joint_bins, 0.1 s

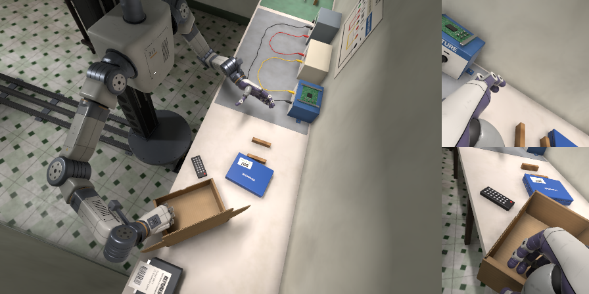R joints 12 69 8 77 105 -102 -55, 415 -517 872, -22 16 -96, 57 82 0, 26, tips 15 26 124, 21 67 126, 4 67 125, -12 68 122, -28 70 109. L joints 18 22 -27 125 9 -56 103, 566 52 930, 46 -84 -29, -87 -49 4, 96, tips 15 36 106, 21 -130 107, 4 -130 108, -13 -130 105, -31 -124 84. Torso joints 595. Base. Camera 601 -575 1720, -10 43 -90, 90 42 10

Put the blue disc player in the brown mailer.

130 135 123 128 135 130 129 78 128 127 128 128 129 128 128 129 128 128 128 128 128 128 128 128 128 128 128 128 127 128 255 128 128 128 128 128 128 128 128 128 128 128 128 128 128 128 127 128 128 128
